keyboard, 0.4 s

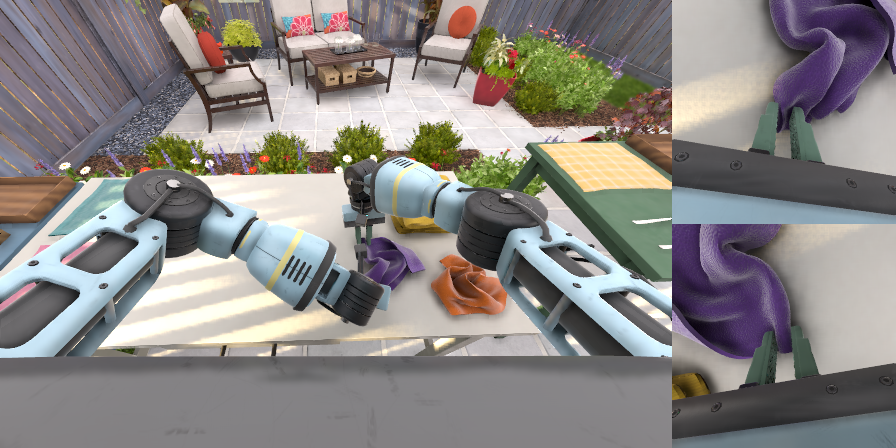R 83 565 385, 8 96 -28, -99 6 -11, 18. L 77 560 236, 19 88 44, 96 -7 -29, 15. Base. Head 0 52. Camera 1361, 0 78 62, 100 0 0

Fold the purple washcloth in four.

R> d4 w1 x6 L> d4 s1 x4
